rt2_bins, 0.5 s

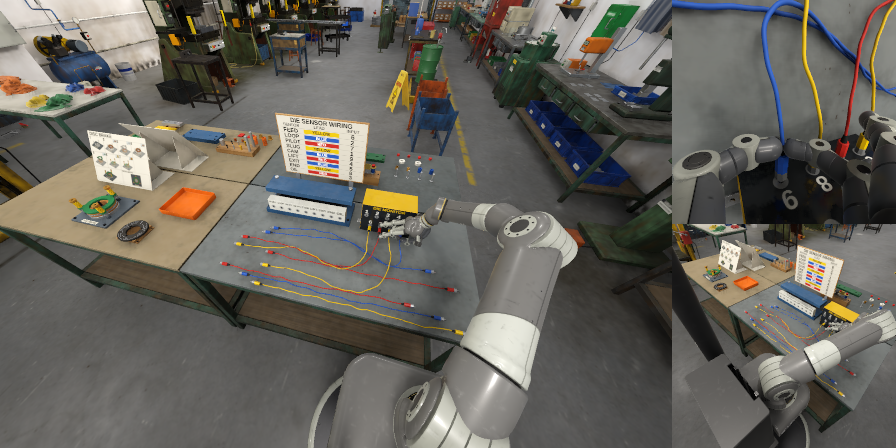R 736 80 44, 6 43 -90, -4 90 43, 1, tips 0 -14 158, 30 94 176, 0 10 160, -30 107 171. Base. Camera 16 179 889, 64 19 -74, 29 -96 0

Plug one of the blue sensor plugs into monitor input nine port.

0 137 128 130 128 128 128 255 128 129 127 128 128 128 128 126 127 128 128 128 128 128 128
